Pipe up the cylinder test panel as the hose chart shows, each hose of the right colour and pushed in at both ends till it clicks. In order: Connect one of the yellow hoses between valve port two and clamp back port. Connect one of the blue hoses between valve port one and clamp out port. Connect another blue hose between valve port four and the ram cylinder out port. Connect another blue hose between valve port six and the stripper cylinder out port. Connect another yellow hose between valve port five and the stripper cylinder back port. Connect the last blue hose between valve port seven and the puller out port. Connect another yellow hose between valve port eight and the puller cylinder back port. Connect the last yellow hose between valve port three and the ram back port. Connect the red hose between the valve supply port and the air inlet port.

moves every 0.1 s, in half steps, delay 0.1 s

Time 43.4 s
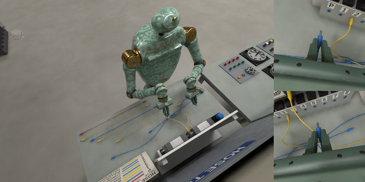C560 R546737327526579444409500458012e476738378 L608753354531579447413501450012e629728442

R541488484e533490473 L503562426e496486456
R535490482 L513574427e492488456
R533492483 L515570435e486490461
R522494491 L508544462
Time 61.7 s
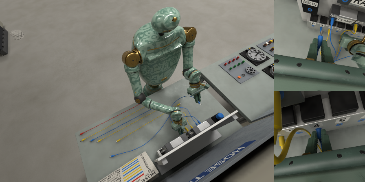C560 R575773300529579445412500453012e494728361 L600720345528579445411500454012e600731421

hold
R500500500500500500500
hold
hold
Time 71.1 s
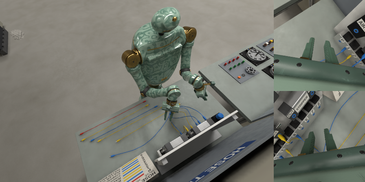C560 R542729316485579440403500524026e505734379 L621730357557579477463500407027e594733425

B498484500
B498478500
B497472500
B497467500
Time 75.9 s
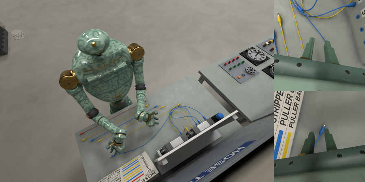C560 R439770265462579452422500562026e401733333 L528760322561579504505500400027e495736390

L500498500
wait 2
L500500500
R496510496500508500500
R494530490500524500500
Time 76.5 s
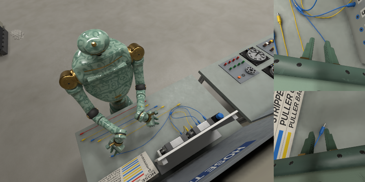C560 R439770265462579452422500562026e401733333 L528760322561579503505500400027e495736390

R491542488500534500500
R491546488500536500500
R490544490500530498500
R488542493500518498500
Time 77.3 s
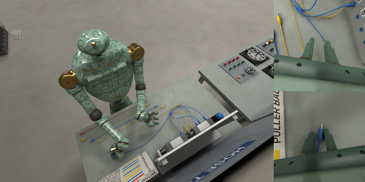C560 R435785262449579466444499583026e411726327 L528760322561579503505500400027e495736390

hold
R498500502500500500474
hold
hold
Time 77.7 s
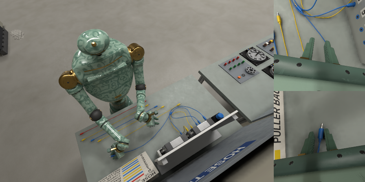C560 R436785262449579466444499583015e411726327 L529760322561579503505500400027e495736390

hold
hold
hold
R500500500500500500510
R500500500500500500506
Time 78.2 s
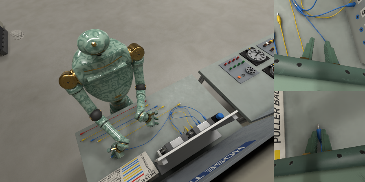C560 R435785262449579466444499583012e411726327 L529760322561579503505500400027e495736390

hold
hold
R502498502
R506498504
R508498506
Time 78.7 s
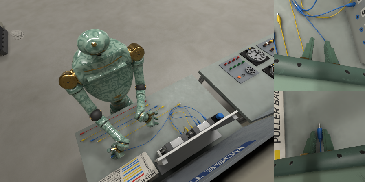C560 R436785262449579466444499583018e411726327 L529760322561579503505500400027e495736390

hold
hold
R498500500
hold
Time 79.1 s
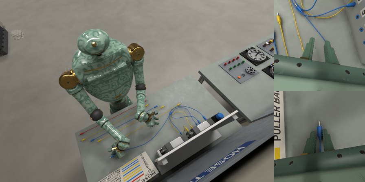C560 R437785263449579466444499583018e412726328 L529760322561579503505500400027e495736390

hold
R500500500500500498482
hold
hold
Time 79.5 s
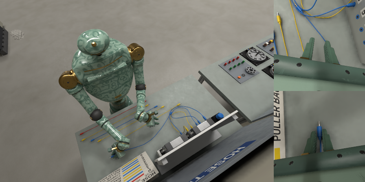C560 R437785262449579466444500583012e411726328 L529760322561579503505500400027e495736390

hold
hold
hold
R478488493
R455480486e458516500
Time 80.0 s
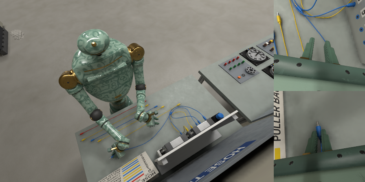C560 R436785262449579466444500583012e411726328 L529760322561579503505500400027e495736390

R441482481498496500500e446518496
R437490479500494502500
R435494477500492502500
R435496477500492500500
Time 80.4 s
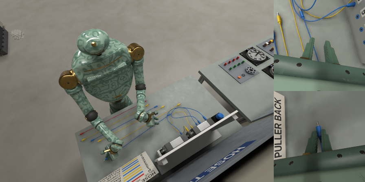C560 R424782258450579464441500581012e401730328 L528760322561579503505500400027e496735390

R435496479500492500500
R435496479500492500500
R435496483498492502500e436504497
R433494489498492502500
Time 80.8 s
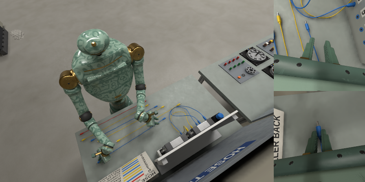C560 R410781253453579461436500577012e389732327 L529760322561579503505500400027e496735390

R432494495500492500500
R438494501502492500500
R460496504
hold
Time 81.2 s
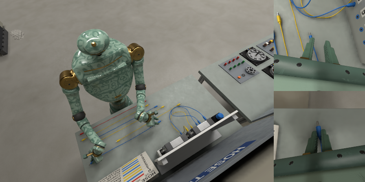C560 R397780252455579458432500573012e375733329 L528760322561579503505500400027e495735390

hold
R502498500
hold
hold
L507540512500484500500
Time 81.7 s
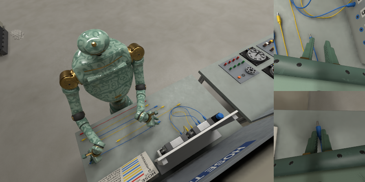C560 R396780252454579459432499573012e374733329 L529760322561579503505500400027e495735390

L513580521500470500500
L517598525500464500500e508498498
L515592523498468500500
L513572517498478500500
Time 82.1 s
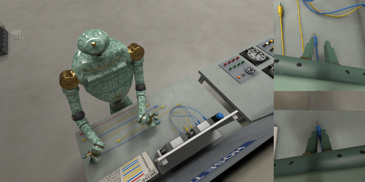C560 R396780252454579458432499573012e374733329 L531774325560579515523501403027e496735390

L510546510498490500500
L508522504
hold
hold
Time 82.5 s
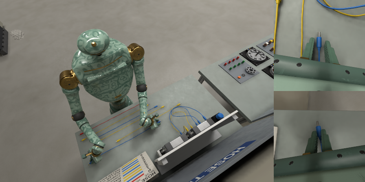C560 R396780252454579459432499573012e374733329 L533785328559579520533500406027e498735389

hold
L500502500500500500473
hold
hold
hold
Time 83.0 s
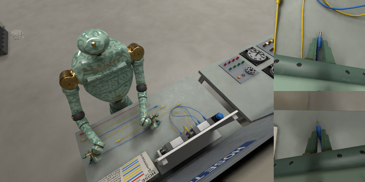C560 R396780252454579458432499573012e374733329 L533785328558579520533500406012e498735389

hold
hold
R508464504500496500500 L500454500
R522430509500492500500e502504506 L500412502500504502500e482504505
R545428518500482500500 L500412502500514500500e493506512
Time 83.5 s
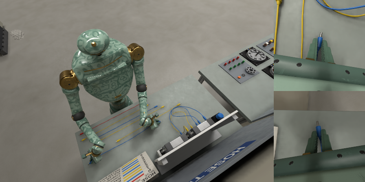C560 R397778252455579458431499573012e374733330 L533782328558579520533500406012e497735389

R567448527500472500500 L502436502502526498500
R581458530500466500500 L502452500502534498500
R583460532500466500500 L500458500500538500500
R583462532500466500500e522504505 L500460500500540500500
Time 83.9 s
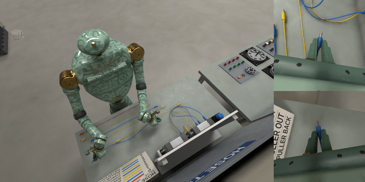C560 R409765257464579450419500559012e376734332 L533767327561579510516500401012e497737393

R583462532500466500500e522500499 L500458500500538500500
R583462532500466500500e526500499 L500460500502538500500
R585462532500466500500e530500499 L498460500502538500500
R585462532500466500500e534498497 L498460500500538500500
